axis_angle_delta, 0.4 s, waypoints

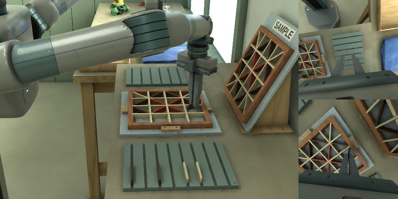R 660 12 44, 0 0 -100, 71 -71 0, 5. L 530 371 156, 0 0 -100, 0 100 0, 30. Camera 455 -1127 602, 4 90 -43, 100 -4 0

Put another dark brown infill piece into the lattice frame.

right position: 0.0 -0.1 -0.3; rotation: -0.54 -0.39 0.74 0.2; gripper: 0.0
left position: 0.0 0.0 0.0; rotation: 0.19 0.85 0.49 0.3
